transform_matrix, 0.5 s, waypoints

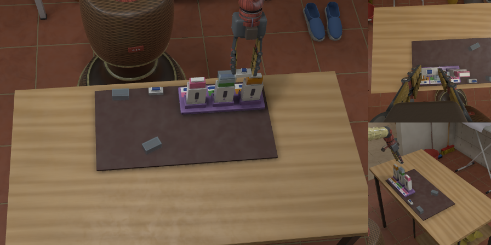R 615 274 1060, 31 -6 -95, -13 -99 2, 48. Camera 1551 -171 2442, -49 14 -86, 21 98 4
matrix: 0.943 -0.125 0.309 0.615 -0.114 -0.992 -0.056 0.274 0.314 0.017 -0.949 1.060; gripper: 0.048

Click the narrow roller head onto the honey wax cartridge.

matrix: 0.945 -0.116 0.304 0.602 -0.107 -0.993 -0.047 0.326 0.308 0.011 -0.951 1.028; gripper: 0.037
